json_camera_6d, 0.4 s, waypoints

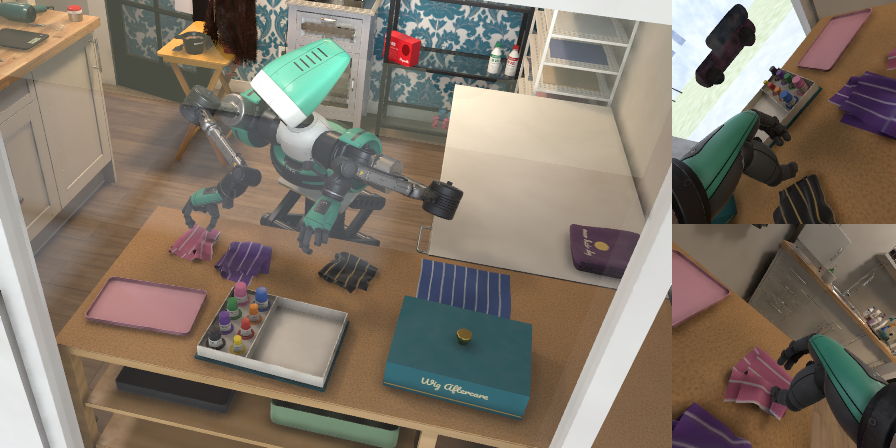R -381 3 1837, -21 77 61, -97 -26 -1, 34, tips 15 22 124, 23 71 125, 7 72 125, -10 40 66, -21 39 60. L -61 52 1727, -7 80 60, 54 -47 69, 34, tips 15 -23 125, 24 -71 125, 6 -71 125, -10 -40 66, -22 -39 59. Base. Camera 1993, 7 -80 -59
{"right": {"position": [-0.381, 0.003, 1.837], "rotation": [-0.153, 0.587, -0.795, -0.965, -0.261, -0.007], "gripper": 0.034, "thumb": [0.015, 0.022, 0.124], "index": [0.023, 0.071, 0.125], "middle": [0.007, 0.072, 0.125], "ring": [-0.010, 0.040, 0.066], "little": [-0.021, 0.039, 0.060]}, "left": {"position": [-0.061, 0.052, 1.727], "rotation": [-0.835, -0.377, 0.400, 0.545, -0.473, 0.692], "gripper": 0.034, "thumb": [0.015, -0.023, 0.125], "index": [0.024, -0.071, 0.125], "middle": [0.006, -0.071, 0.125], "ring": [-0.010, -0.040, 0.066], "little": [-0.022, -0.039, 0.059]}, "base": [0.000, 0.000, 0.000]}

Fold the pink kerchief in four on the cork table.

{"right": {"position": [-0.407, -0.019, 1.823], "rotation": [0.032, 0.592, -0.805, -0.997, -0.036, -0.066], "gripper": 0.034, "thumb": [0.015, 0.022, 0.124], "index": [0.023, 0.071, 0.125], "middle": [0.006, 0.072, 0.126], "ring": [-0.010, 0.040, 0.066], "little": [-0.022, 0.040, 0.059]}, "left": {"position": [-0.061, 0.052, 1.727], "rotation": [-0.835, -0.377, 0.400, 0.545, -0.473, 0.693], "gripper": 0.034, "thumb": [0.015, -0.023, 0.125], "index": [0.024, -0.071, 0.125], "middle": [0.006, -0.071, 0.125], "ring": [-0.010, -0.040, 0.066], "little": [-0.021, -0.039, 0.059]}, "base": [0.000, 0.000, 0.000]}
